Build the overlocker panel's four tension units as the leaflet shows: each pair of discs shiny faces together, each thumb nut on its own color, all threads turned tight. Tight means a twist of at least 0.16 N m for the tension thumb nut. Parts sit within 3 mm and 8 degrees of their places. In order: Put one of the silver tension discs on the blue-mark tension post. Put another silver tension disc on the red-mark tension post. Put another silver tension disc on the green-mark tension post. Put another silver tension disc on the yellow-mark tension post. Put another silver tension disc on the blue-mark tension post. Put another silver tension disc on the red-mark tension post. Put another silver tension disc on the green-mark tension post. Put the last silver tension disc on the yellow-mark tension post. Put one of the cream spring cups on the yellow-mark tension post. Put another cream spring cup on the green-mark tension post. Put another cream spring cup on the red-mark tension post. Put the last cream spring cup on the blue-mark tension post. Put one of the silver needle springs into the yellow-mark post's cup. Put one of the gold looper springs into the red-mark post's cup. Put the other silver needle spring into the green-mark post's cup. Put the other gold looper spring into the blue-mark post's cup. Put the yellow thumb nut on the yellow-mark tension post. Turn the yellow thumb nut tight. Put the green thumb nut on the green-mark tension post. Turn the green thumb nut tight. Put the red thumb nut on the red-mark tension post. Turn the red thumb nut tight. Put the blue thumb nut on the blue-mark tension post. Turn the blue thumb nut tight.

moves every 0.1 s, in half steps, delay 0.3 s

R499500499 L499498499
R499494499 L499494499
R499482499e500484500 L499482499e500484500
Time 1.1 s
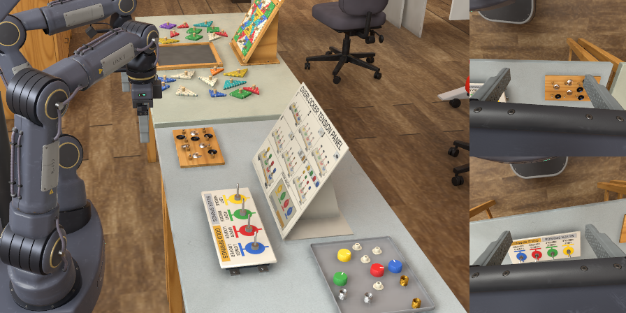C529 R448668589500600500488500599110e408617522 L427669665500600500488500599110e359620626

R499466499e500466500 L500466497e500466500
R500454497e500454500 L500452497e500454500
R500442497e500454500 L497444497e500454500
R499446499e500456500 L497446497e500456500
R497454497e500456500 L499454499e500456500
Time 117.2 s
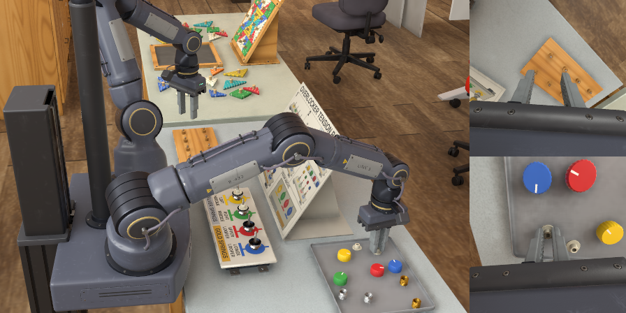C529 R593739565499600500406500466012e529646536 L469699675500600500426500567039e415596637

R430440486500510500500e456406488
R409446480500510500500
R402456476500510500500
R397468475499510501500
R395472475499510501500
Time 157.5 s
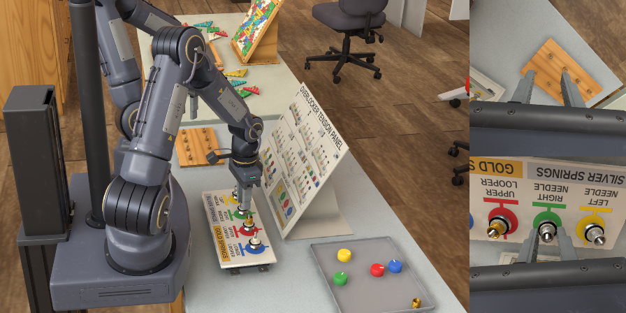C529 R509727597500600500465500594027e472607564 L469699675500600500426500567039e416596638

R501458493
R512454476500500500503
R528464450
R547478427e523482458
R561488412e534486455
R568494405500500500503e543492455
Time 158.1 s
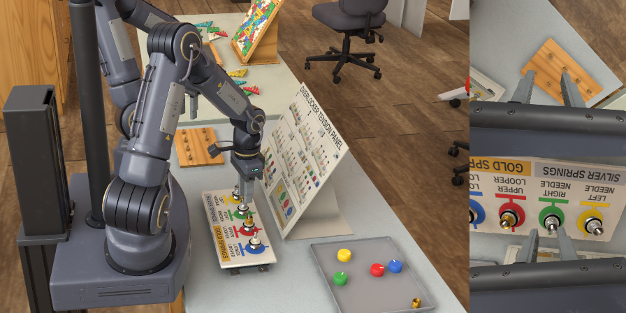C529 R514718590500600500465500594027e471603558 L468699675500600500426500567039e416596638

R571498405500500500503e548496455
R574502407500500500503e550502459
R575504412500500500503
R580504413
R581504414
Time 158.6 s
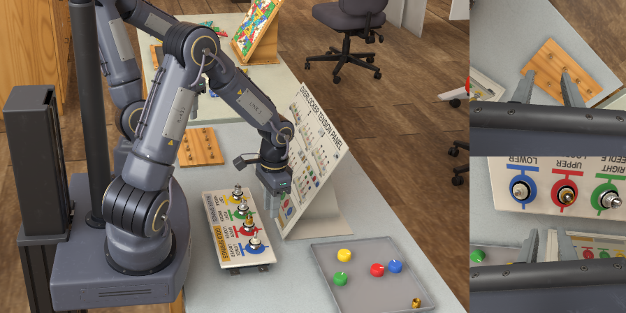C529 R532718567499600500465500594030e482601546 L469699675500600500426500567039e416596638

R584508417
R586510421
R584512426
R589512427
R590514431
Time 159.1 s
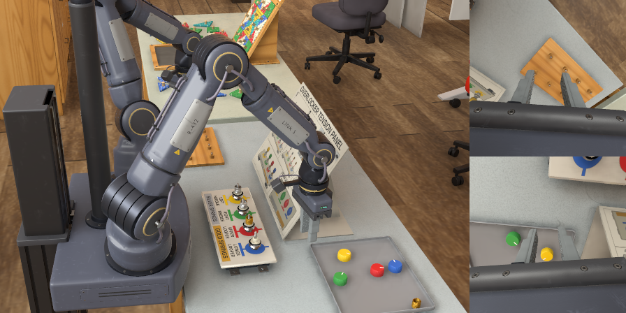C529 R553720547499600500465500594030e497606537 L469699675500600500426500567039e416596638

R593514434
R594516435
R597518438
R599520442
R600522443e563584480
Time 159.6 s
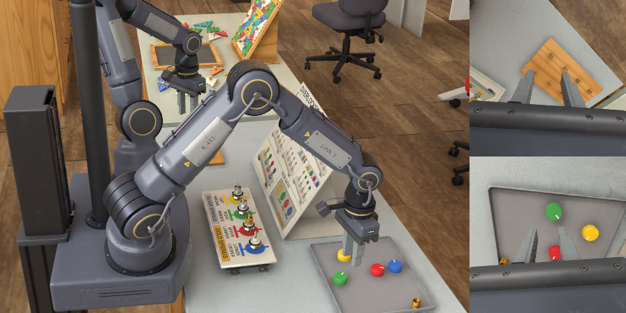C529 R577724529499600500465500594030e513617529 L469699675500600500426500567039e416596638

R595526449
R588530457
R567532470
R541526483
R517514494
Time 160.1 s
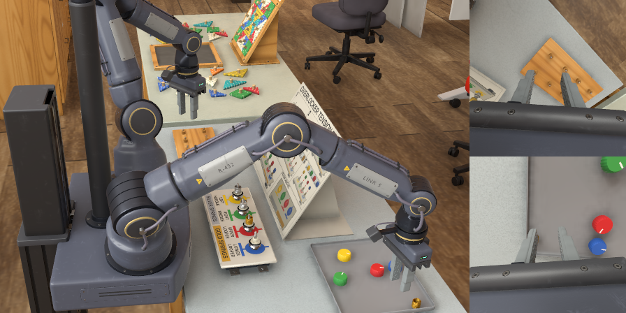C529 R600730518499600500465499594030e529640523 L469699675500600500426500567039e416596638

hold
hold
hold
hold
hold
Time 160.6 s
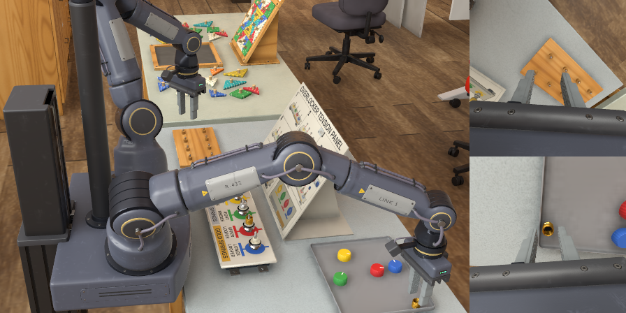C529 R605734516499600500465500594030e532648521 L469699675500600500426500567039e416596638

hold
R499498501
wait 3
R499510499
R499520499
R499522499
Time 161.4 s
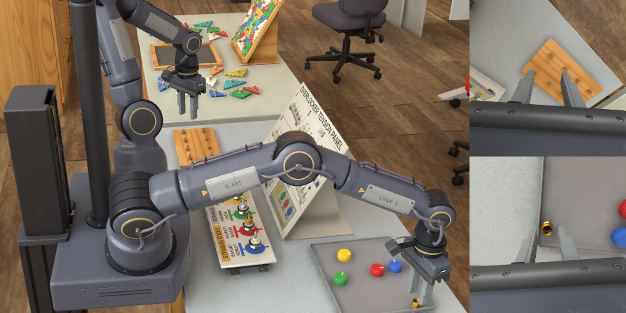C529 R605734516500600500465500594030e532648521 L469699675500600500426500567039e416596638

R499512499
hold
hold
R499498499500500500479
hold
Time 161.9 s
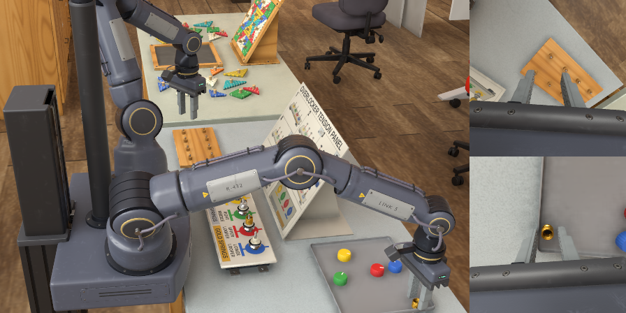C529 R605738516500600500465500594030e533650521 L469699675500600500426500567039e416596638

hold
hold
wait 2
R497496500
R493478502501500499500
R485458507500500497500
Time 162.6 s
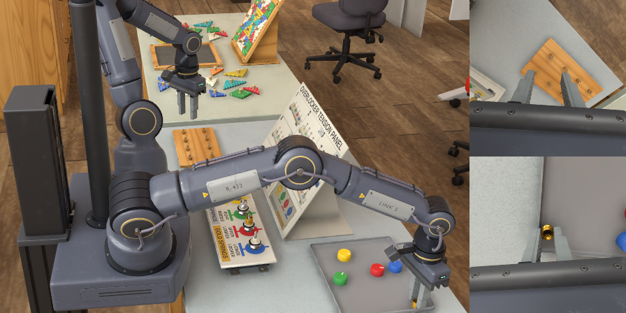C529 R605738516499600500465500594018e533650521 L469699675500600500426500567039e416596638

R461444518501500496500
R434442532501500496500
R416450539501500496500
R409460544
R402468545501500499500
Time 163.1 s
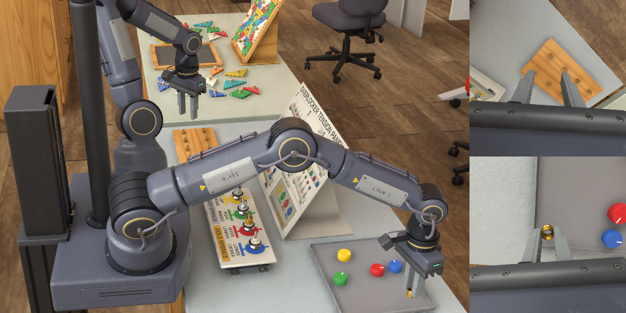C529 R596727520503600501465500594018e526635523 L469699675500600500426500567039e416596638

R402474545503500497500
R402478545501500496500
R401480547501500496500e431442520
R401482547e431448520
R401484547503500497500e431452515
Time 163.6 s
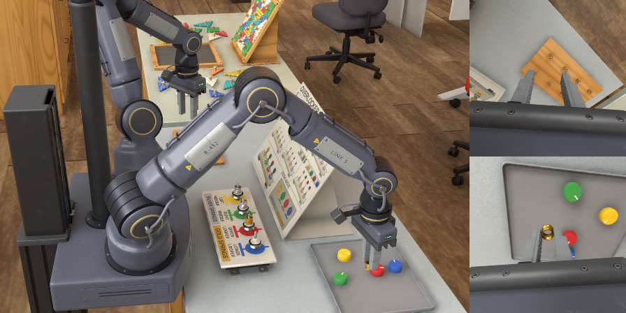C529 R572720532507600502465500594018e509613527 L469699675500600500426500567039e416596638

R402486545503500497500
R402490545501500496500
R401490547
R402492545503500497500
R401494547503500497500
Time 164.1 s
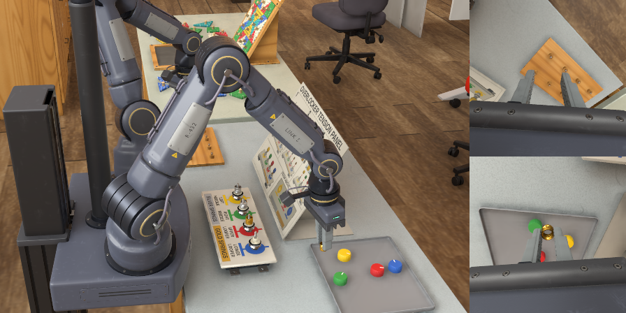C529 R547716544510599504465500594018e491601531 L469699675500600500426500567039e416596638

R402498545501500496500
R405500545
R413504539501500499500
R437510529501500499500
R459512517501500499500
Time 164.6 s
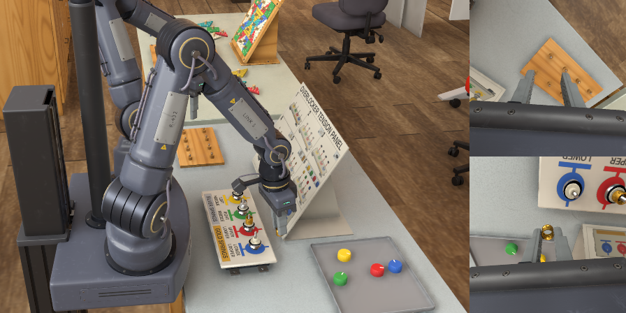C529 R525716555513599505465500594018e474595534 L469699675500600500426500567039e416596638

R479508508
hold
hold
hold
hold
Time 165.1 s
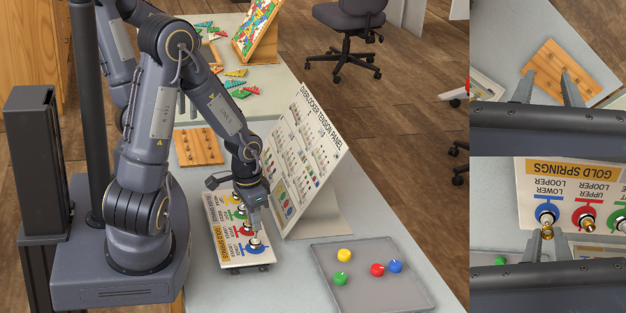C529 R515718560514599505465500594018e469594537 L468699675500600500426500567039e416596638

hold
R500500497
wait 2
R499500499
hold
R499502499
R500514497
R498526496
R497526497
R497518497
R499510499
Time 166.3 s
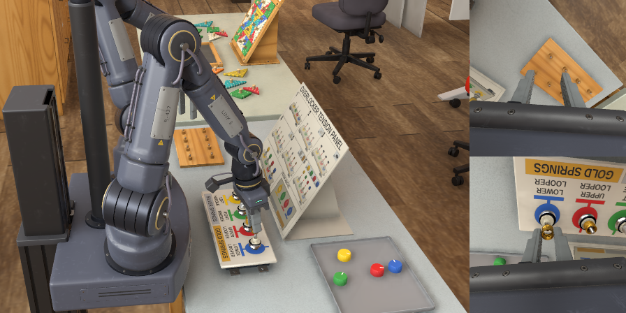C529 R515721559514599505465500594018e472595539 L468699675500600500426500567039e416596638

R501504499
R503502500
R504502501
R503502500
R501500499500500503500
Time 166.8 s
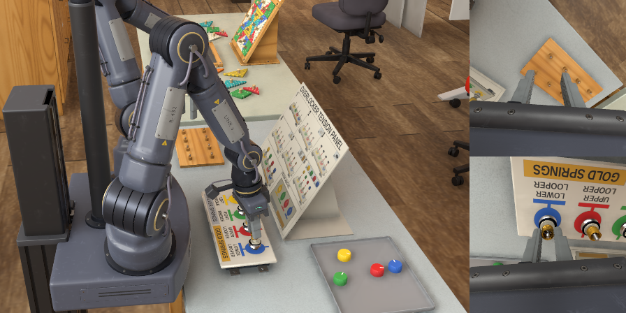C529 R516723560514599505465500594018e474596541 L468699675500600500426500567039e416596638

R500502497499500507500
R499502499497500509500
hold
hold
hold
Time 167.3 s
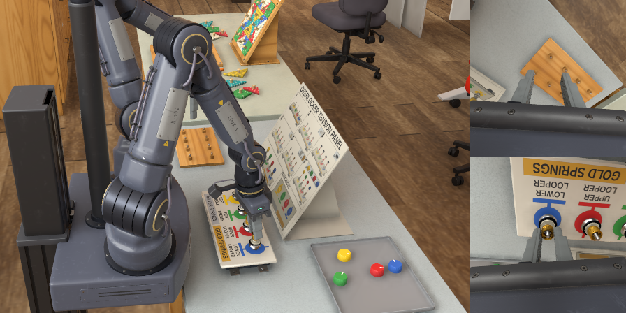C529 R516724560510599504465500594018e477597541 L469699675500600500426500567039e416596638

R500502497496500510500
R501504499492500520500
R503504500495500517500
R500504500499500507510
R499502499500500500509
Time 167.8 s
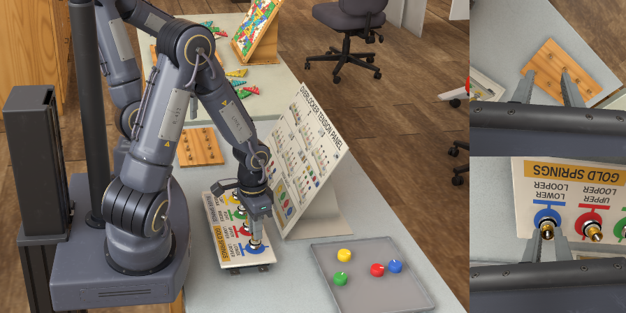C529 R516725560501600500465500594018e479598542 L468699675500600500426500567039e416596638

hold
hold
hold
hold
R500498497
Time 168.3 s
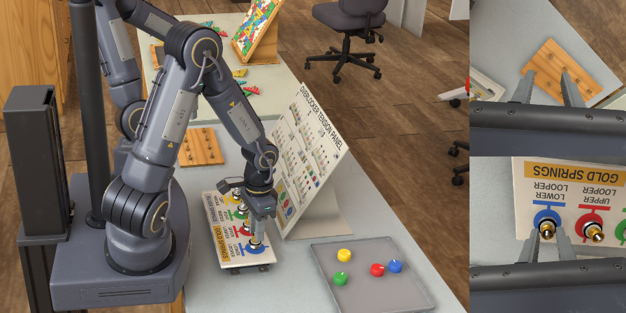C529 R517725560500600500465500594028e481599543 L469699675500600500426500567039e416596638

R500488497
R500478497500500500515
R501472499500492500500e481490488
R508472497500482500500e487492485
R524476495500472500500
R542482493500466500500
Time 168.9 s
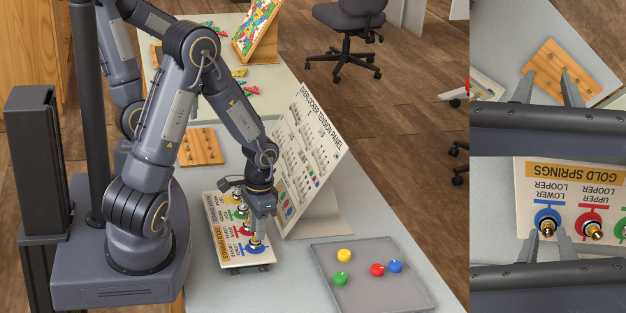C529 R517722560500600500465500594027e478598541 L469699675500600500426500567039e416596638

R555490491500462500500
R562496490500462500500
R565502490500462500500
R566506491500462500500
R566508491501462499500
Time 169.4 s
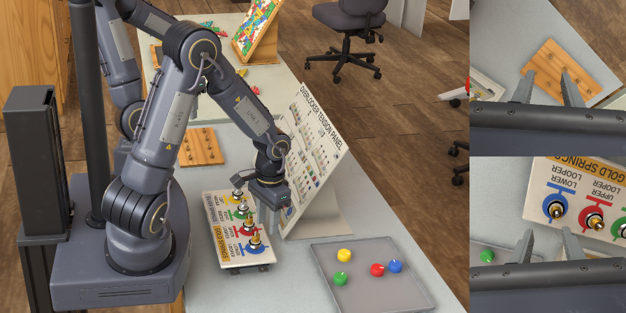C529 R528718559500600500438500579042e484599536 L469699675500600500426500567039e416596638

R563510491501462499500
R563510494500462500500
R565512495500462500500
R566516497500462500500
R564518497501462499500
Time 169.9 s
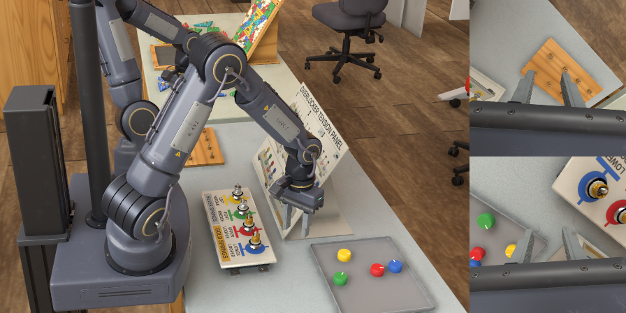C529 R543720557500600500417500556042e496605534 L469699675500600500426500567039e416596638

R559520501501464499500
R558522503501464499500
R558526505500462500500e543542507
R553528506500462500500
R541528506501466499500
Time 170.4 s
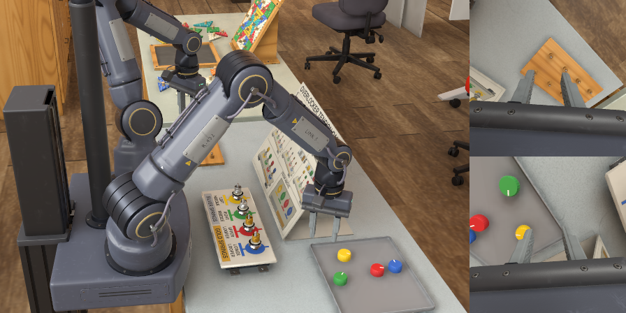C529 R561725557499600500403499522042e509614532 L469699675500600500426500567039e416596638

R530528503501470499500
R516522501500478497500
R506516500499484499500
R500508500
hold
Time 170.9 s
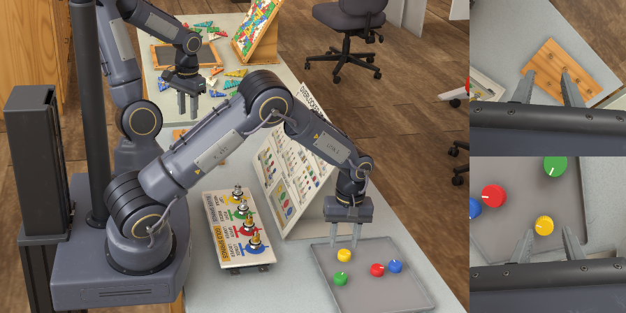C529 R571732559499600500400499496042e517623533 L469699675500600500426500567039e416596638

hold
hold
hold
R499506499
R497516497
R498522496
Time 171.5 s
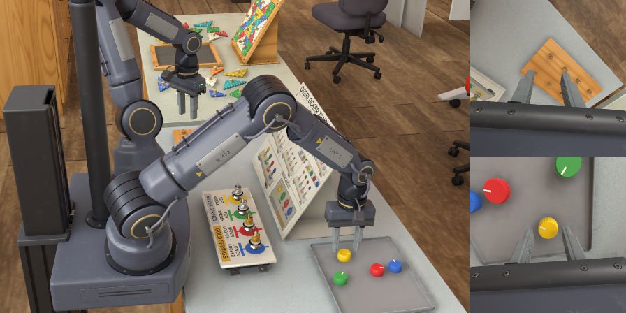C529 R572734559500600499400500491042e518624533 L469699675500600500426500567039e416596638

R498522496
R499516499
R497510500501500499479
hold
hold
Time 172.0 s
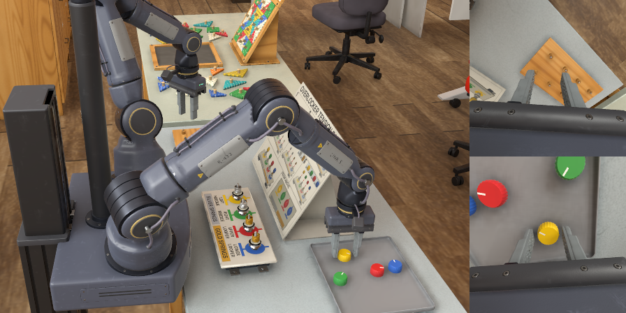C529 R572739558500600499400500491042e520627534 L469699675500600500426500567039e416596638

hold
hold
hold
R497494497500498500500
R490478490500484500500
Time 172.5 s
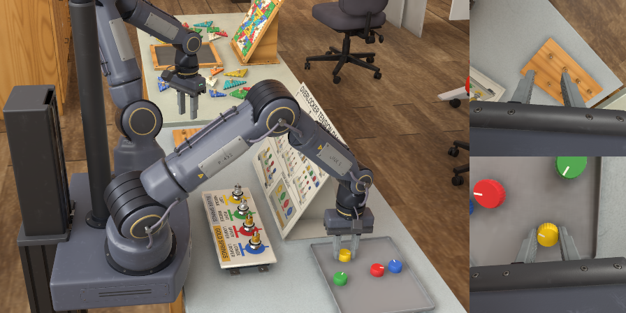C529 R571739559500600500400500491031e520627534 L469699675500600500426500567039e416596638

R477458484500470500500
R450446472500452500500
R421442464500440500500
R403446466500434500500
R393452476499434501500
R388458493499432501500
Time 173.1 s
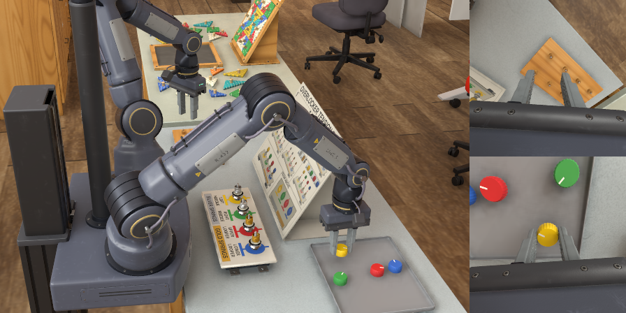C529 R562729554501600500408500461031e513616525 L469699675500600500426500567039e416596638

R387462509500432503500
R390466528500432503500
R397472545499434501500
R404476566500432500500e465480517
R416482580500434500500
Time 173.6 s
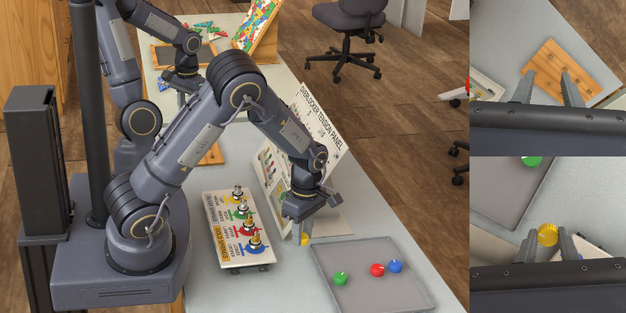C529 R538720552500600500441500419031e498603515 L468699675500600500426500567039e416596638

R429486593501434501500
R439490599501434501500
R451494607501432501500
R459498610500432500500
R469500614500434500500
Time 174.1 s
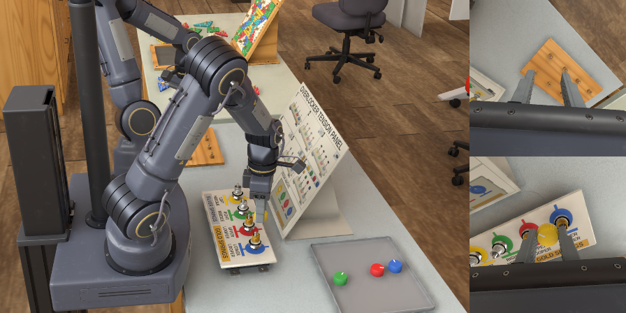C529 R515715574500600500503500400031e493601523 L469699675500600500426500567039e416596638

R475504614501434501500
R480510611503438500500e522542579
R486514599503446500500e516542576
R489518575501460499500
R494520547501474499500
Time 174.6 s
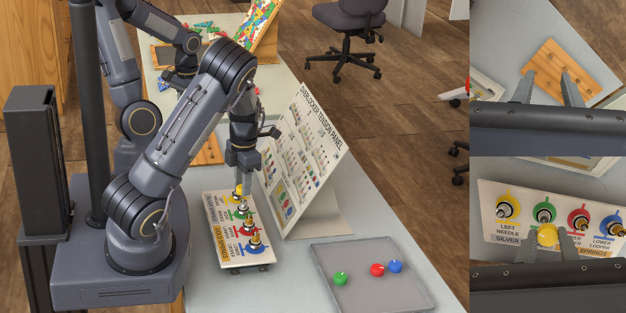C529 R507716603500600499558500419031e500609541 L469699675500600500426500567039e416596638

R496514521501488499500
hold
hold
R500498497500500500500
hold
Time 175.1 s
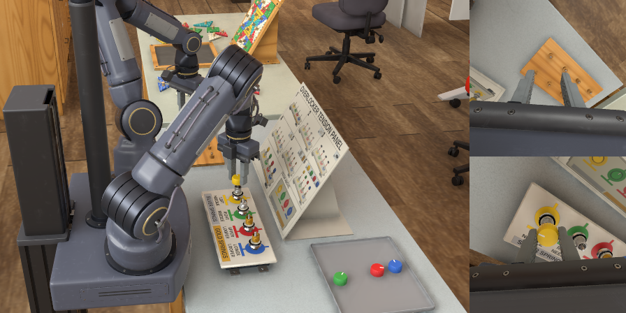C529 R506719615500600500574500433031e502615551 L469699675500600500426500567039e416596638

hold
R500500497
R500502497
R501508499
R499512499
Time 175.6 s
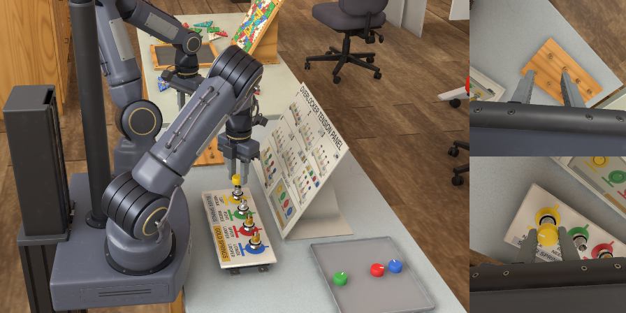C529 R506719615500600500574500433031e502616551 L469699675500600500426500567039e416596638

R499510499
hold
hold
hold
R500500497500546500500
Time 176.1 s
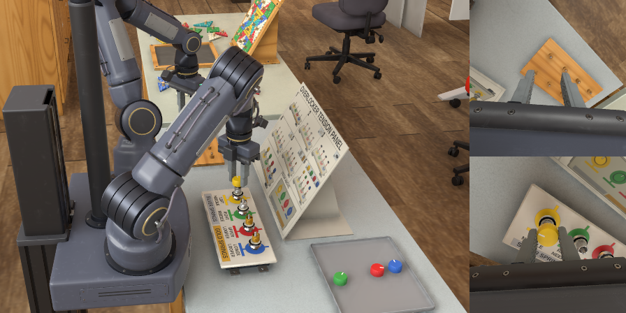C529 R506721615500600500574499433031e502617552 L468699675500600500426500567039e416596638

R500500497500592500500
R500500497500616500500
R500500497500618500500
R500500497500620500500
R500500497501618499500e454484522
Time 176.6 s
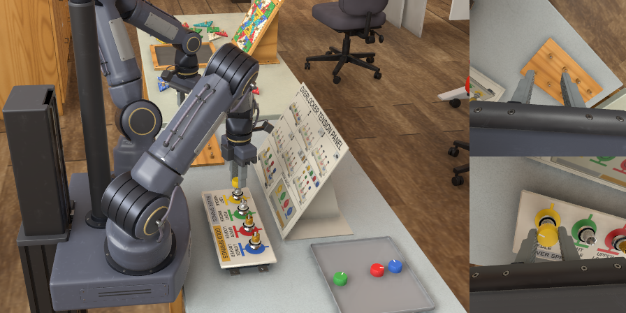C529 R506721615500600500522500403031e498614554 L468699675500600500426500567039e416596638

R499500499500618500500
R499500499500618500500
R499500499500616500500
R500500500499618499500
R500500500499616499500
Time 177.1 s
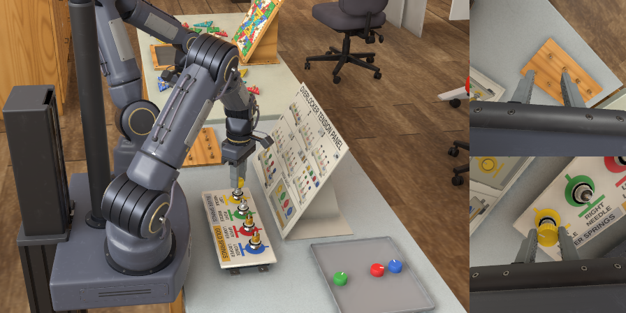C529 R506722615499600500427500432031e488611559 L468699675500600500426500567039e416596638

R500500500500618500500e451498528
R500500500501616499500
R500500500500618500500
R501500499500618500500
R501500499500618500500
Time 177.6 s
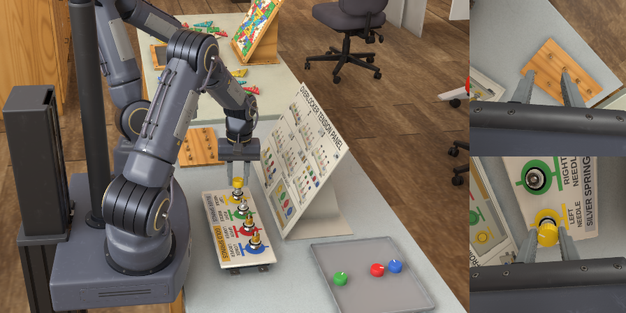C529 R506722615500600500402500517031e477610565 L468699675500600500426500567039e416596638

R501500499500616500500
R501500499499618499500
R501500499499618499500e450516530
R501498499499618499500
R501498499499618499500
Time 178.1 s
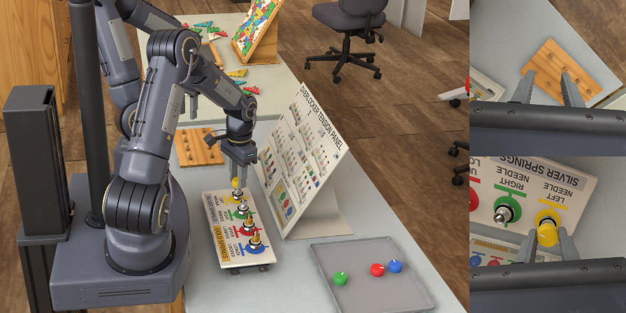C529 R506722615499600500474500597031e466611571 L468699675500600500426500567039e416596638

R501498499499616499500
R501498499499618499500e453526530
R501498499499616499500
R501498499499616499500
R501500499500618500500
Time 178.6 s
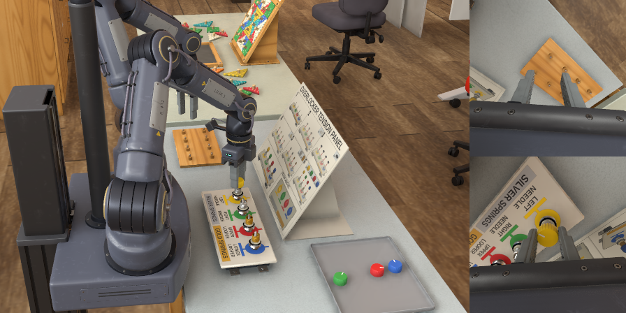C529 R506722615500600500563500578031e455616578 L468699675500600500426500567039e416596638

R500498497500616500500e464534526
R500498497500618500500
R500498497500616500500
R500498497500608500510
R500498497500572500508
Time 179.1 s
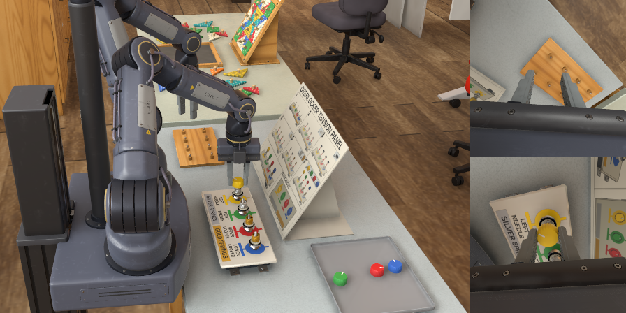C529 R506722615500600500599500485031e445624584 L468699675500600500426500567039e416596638

R500498497500530500500
hold
hold
hold
hold
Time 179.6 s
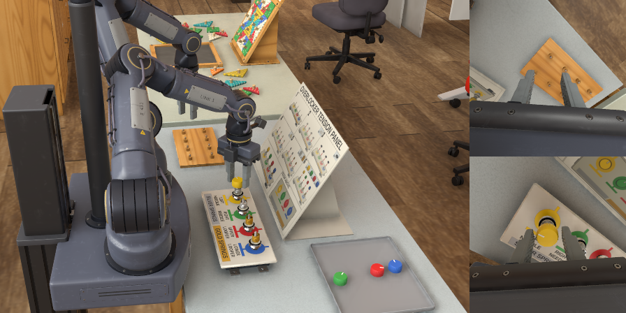C529 R506721615500600500578500438039e442627586 L468699675500600500426500567039e416596638

hold
R499500499500454500500e508494497
R499500499500408500500
R500498497500386500500
R500498497500382500500
R500498497500382500500e532472481
R499498499500384500500
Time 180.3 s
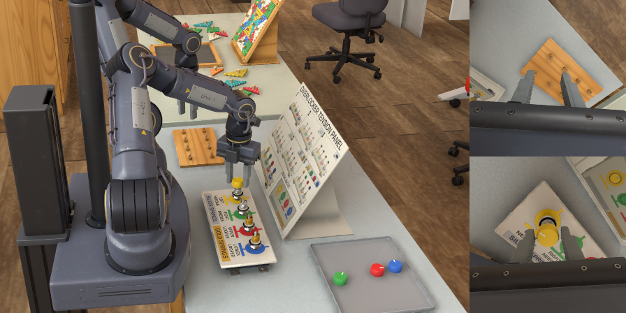C529 R506722615500600500597500474039e445624584 L468699675500600500426500567039e416596638

R499500499500382500500
R499500499500382500500
R500498497500384500500
R500498497500384500500e539480476
R500498497501384501500
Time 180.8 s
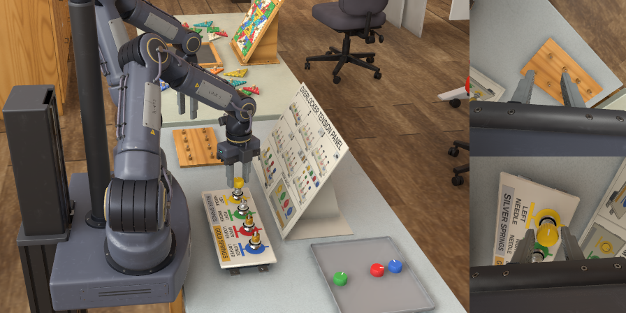C529 R506722615500600500571500571039e455616578 L468699675500600500426500567039e416596638

R499498499500382500500
R499498499500382500500
R499500499500382500500e539490479
R500500497500384500500
R499498499500384500500
